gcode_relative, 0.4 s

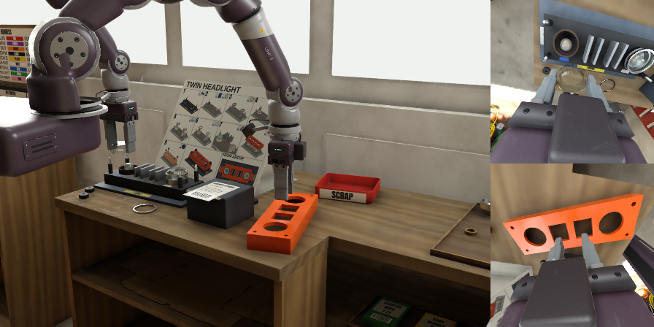R 403 -470 85, 0 0 -100, -100 -9 0, 36. L 478 21 128, 1 0 -100, -15 -99 0, 57. Base. Camera -673 -852 470, 88 39 -27, 40 -92 -1

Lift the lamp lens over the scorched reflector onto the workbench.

T2 G91 G1 X-62.9 Y-21.2 Z-60.9 A0.0 B0.0 C0.0 S46.8
